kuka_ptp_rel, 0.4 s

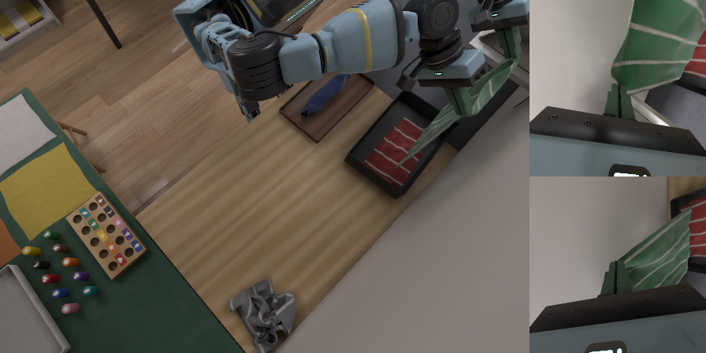R joints 150 20 -100 86 -100 70 -17, 634 -54 449, 75 10 -65, -66 7 -75, 2. L joints 132 29 -75 94 60 -95 -34, 626 154 443, 75 9 -66, -66 8 -74, 2. Torso joints 427. Base. Camera 600 -584 1004, -24 23 -94, 69 72 0

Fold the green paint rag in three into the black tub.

R: PTP_REL {A1 -2.66, A2 -1.12, A3 0.07, A4 -3.80, A5 0.09, A6 -2.65, A7 -4.63}
R: GRIP(0.0)
L: PTP_REL {A1 -1.70, A2 -0.49, A3 -1.14, A4 -1.38, A5 -1.68, A6 0.18, A7 1.50}
L: GRIP(1.0)
